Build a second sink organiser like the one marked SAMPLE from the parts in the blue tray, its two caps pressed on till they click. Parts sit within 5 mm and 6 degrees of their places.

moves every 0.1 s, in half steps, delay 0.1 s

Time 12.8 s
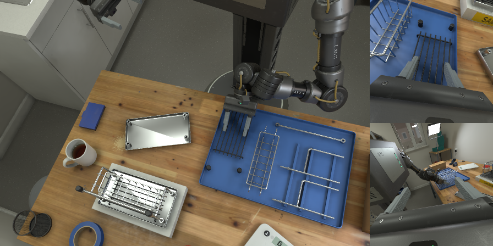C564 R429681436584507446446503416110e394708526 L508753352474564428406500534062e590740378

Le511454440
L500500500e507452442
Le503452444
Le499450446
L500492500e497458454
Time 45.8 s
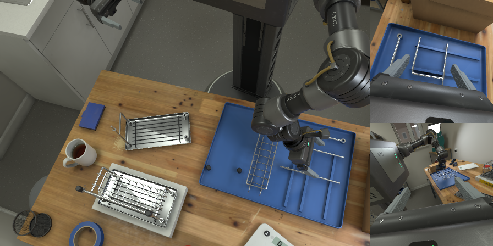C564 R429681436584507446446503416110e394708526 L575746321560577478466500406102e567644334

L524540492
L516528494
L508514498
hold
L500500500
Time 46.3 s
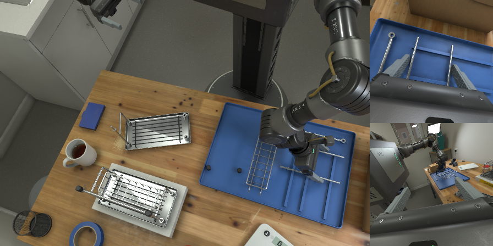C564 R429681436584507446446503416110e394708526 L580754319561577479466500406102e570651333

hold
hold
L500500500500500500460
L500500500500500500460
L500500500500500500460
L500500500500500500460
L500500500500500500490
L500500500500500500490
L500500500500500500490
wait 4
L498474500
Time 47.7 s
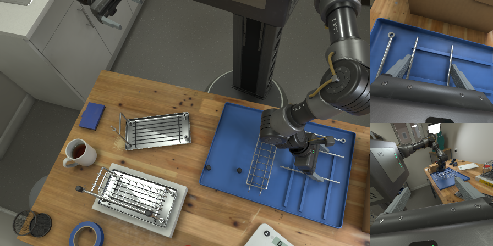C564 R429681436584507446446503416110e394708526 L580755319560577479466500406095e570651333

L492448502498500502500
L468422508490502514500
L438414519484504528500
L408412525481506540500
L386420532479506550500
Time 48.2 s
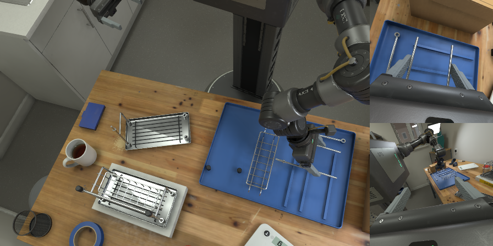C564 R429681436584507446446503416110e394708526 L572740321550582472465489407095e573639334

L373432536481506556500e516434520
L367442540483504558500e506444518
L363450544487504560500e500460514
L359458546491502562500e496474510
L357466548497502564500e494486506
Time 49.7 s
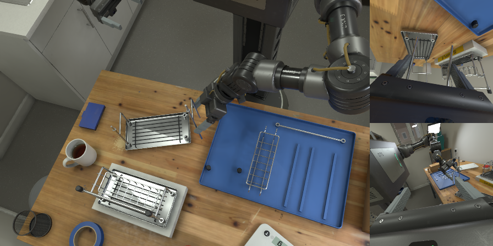C564 R429681436584507446446503416110e394709526 L473725356432571484507484402095e569648333

L444550527524504520500
L474532512512502510500
L492516504506502504500
L500504500
hold
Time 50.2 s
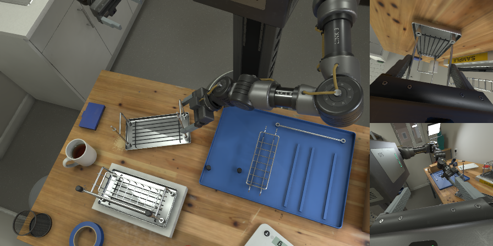C564 R429681436584507446446503416110e394709526 L463733361424564496506500400095e568667333

hold
hold
L498502500
L498506502
L498512502
L500518500
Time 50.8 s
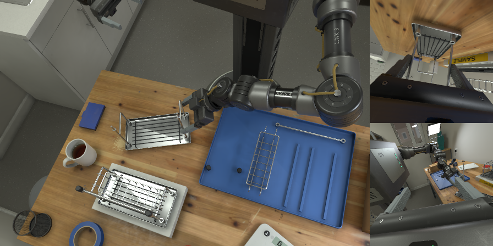C564 R429681436584507446446503416110e394709526 L463734361424564496506500400095e568667333

L500524500
L500526500
L498528500
L498526500500500498500
L498522500
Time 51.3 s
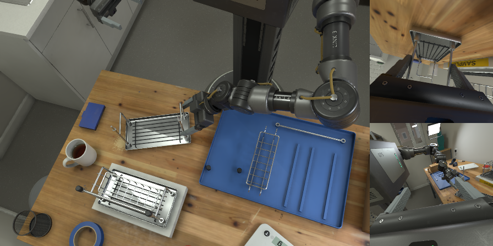C564 R429681436584507446446503416110e394709526 L463739361424565496506500400095e568672333

L498516500
hold
hold
hold
L500502500500500500510
L500502500500500500507
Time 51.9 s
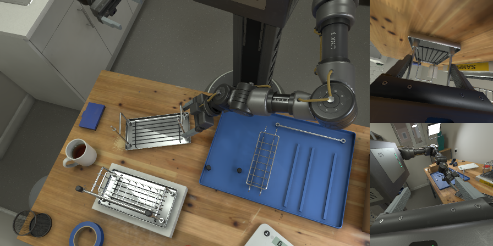C564 R429681436584507446446503416110e394709526 L462743361424565496506500400095e567674334

hold
hold
hold
hold
L522482502e518482496
L546464503e540466491
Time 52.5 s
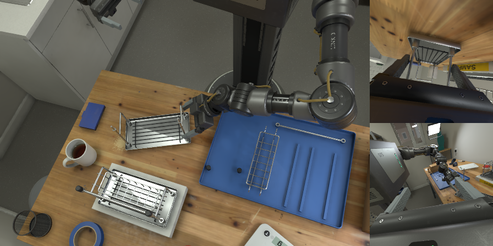C564 R429681436584507446446503416110e394709526 L462743361424565496506500400102e567675334

L570446499494502500500e562450489
L584442495488504498500
L590446481472512492500
L588458469458518487500
L577470461448524481500
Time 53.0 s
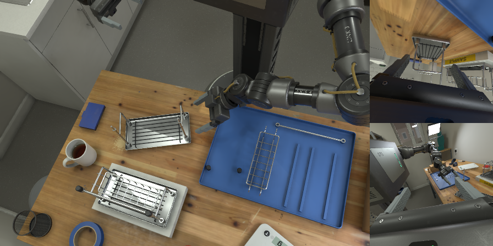C564 R429681436584507446446503416110e394708526 L478732360425566493503492400102e581664332

L569480459448526479500
L561486459448528477500e524446504
L557492459448530475500
L551494459450530473500
L547496461450530471500
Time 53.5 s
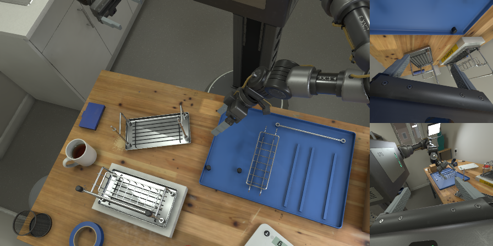C564 R429681436584507446446503416110e394708526 L495727351434572479477453415102e590652333

L543496461452530471500
L541500463452530469500
L541502463454530469500
L539502463453530467500
L539504461455530467500e488478502
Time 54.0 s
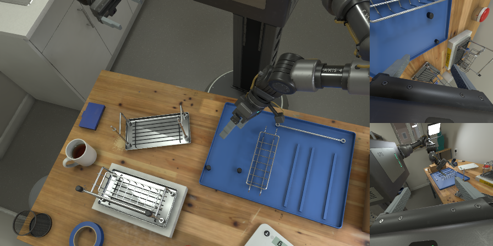C564 R429681436584507446446503416110e394708526 L506726342445575464444435449102e591645333

L537504461457532465500
L537506461457530465500
L535506461457530463500
L535508461459530461500
L535508459461528461500
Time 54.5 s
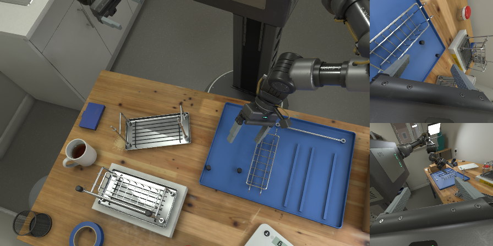C564 R429681436584507446446503416110e394708526 L515728333455574450418444490102e589642334

L535512457461528459500e484514496
L535514455461528457500e480522494
L533518455465526457500e472518494
L531520458467522458500
L525522464475516464500
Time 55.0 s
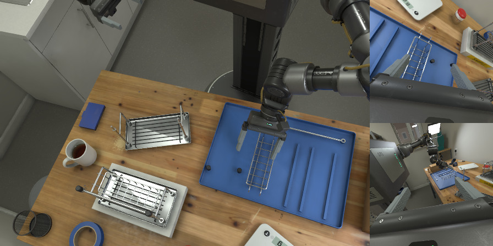C564 R429681436584507446446503416110e394708526 L523730323467570437406478524102e585644333

L518520472482512474500
L510514484490506486500
hold
hold
hold
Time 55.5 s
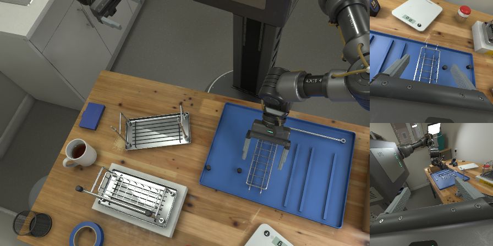C564 R429681436584507446446503416110e394708526 L527734317474567430406500535102e581647332

L500500500
hold
hold
hold
L500520496500500500482e514526498
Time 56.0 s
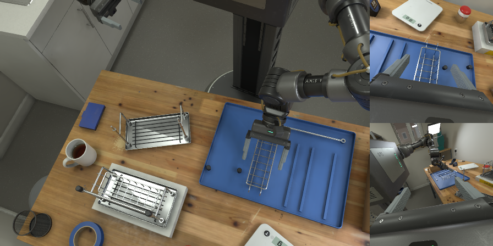C564 R429681436584507446446503416110e394708526 L527734317474567430406500534102e581647332

L500542492e530556496
L502560488e538570497
Re500498502 L500558488500500500500e534560499
L500548490e526542502
L498532494500500500500e518528502
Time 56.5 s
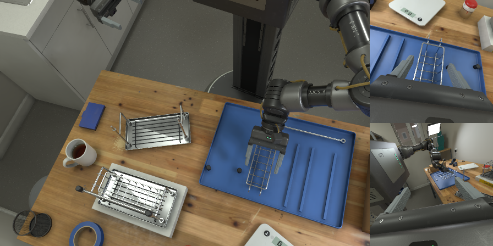C564 R429681436584507446446503416110e393709526 L527744315475567430406500534084e586658332

L500518498e512514502
Le506504500
hold
hold
hold
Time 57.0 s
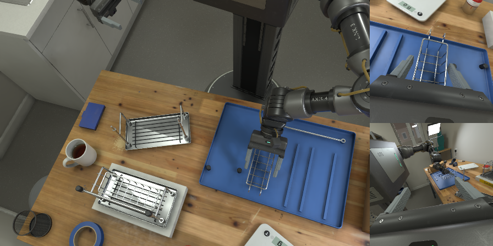C564 R429681436584507446446503416110e394708526 L527748314475567430406500534084e588662332

L500500500500500500460
L500500500500500500460
L500500500500500500460
L500500500500500500460
L500500502500500500490
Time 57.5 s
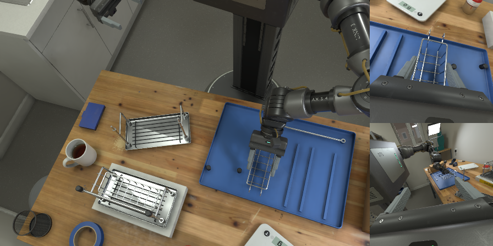C564 R429681436584507446446503416110e394708526 L527748314475567430406500534067e588661332

L500500502500500500490
L500500500500500500490
hold
L500500500
hold
hold
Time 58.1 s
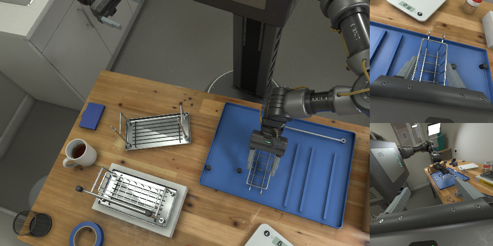C564 R429681436584507446446503416110e394708526 L527748314475567430406500534067e588661332

hold
hold
L496474502
L490446506500502500500
L466416523500508502500
L445404539502514502500
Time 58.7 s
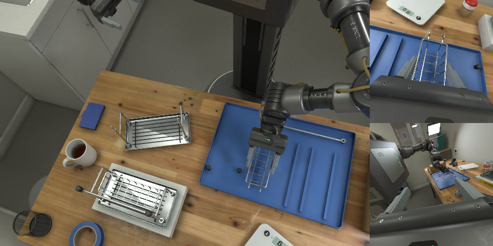C564 R429681436584507446446503416110e394708526 L526742315474567431406500535067e587659332

L421396553502518502500e412406509
L411396559500522502500e400384522
L401398566500526504500e406384531
L397404568500528502500e428402533
L393412570502530502500e448428531
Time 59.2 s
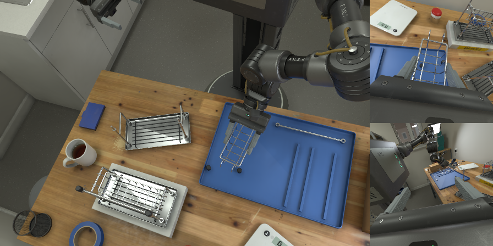C564 R428681436584507446446503416110e394708526 L506718328460567437414497551067e568636335

L389418568502532504500e460444527
L385424566502534504500
L379430568500538504500
L375440568500542502500
L367450568500544502500
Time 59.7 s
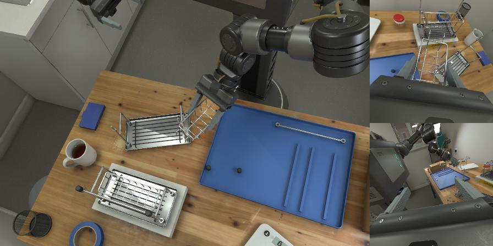C564 R429681436584507446446503416110e394708526 L478700344444566451431495573067e557623342

L363466564500548502500
L361484558500550502500
L363512548498552502500
L367540540496552500500
L380574524496548498500e442586503
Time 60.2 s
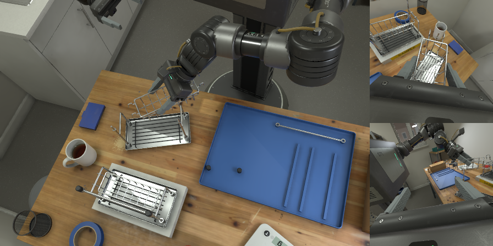C564 R429681436584507446446503416110e394708526 L445696358429566477465496594067e547631342

L398598512496544498500e444590507
L430610497496532498500
L458610491496522500500
L484596490
L498576494498504500500
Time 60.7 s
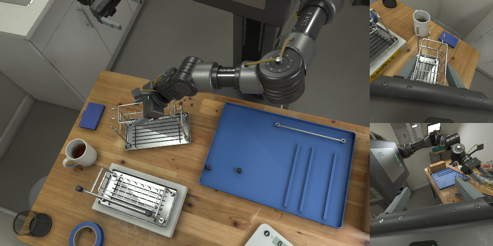C564 R428681436584507446446503416110e394708526 L426719360426567496494499600067e534651344

L504544498
L502518500
hold
hold
hold
hold
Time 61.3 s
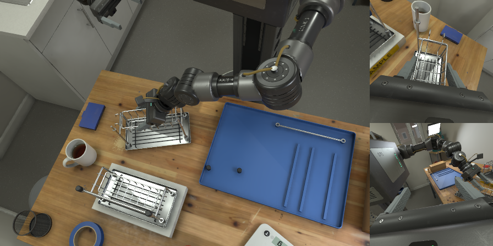C564 R429681436584507446446503416110e394708526 L426727360426567496494500600067e534658344

L502504500
L502510500
L502516500
L500520498
L500524500
L500526500
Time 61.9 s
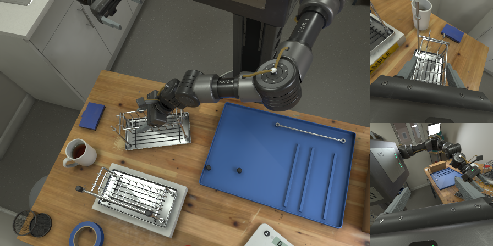C564 R429681436584507446446503416110e394708526 L426729359426567496494500600067e533660344

L502522502
L502514500
L502508500
L500502500
hold
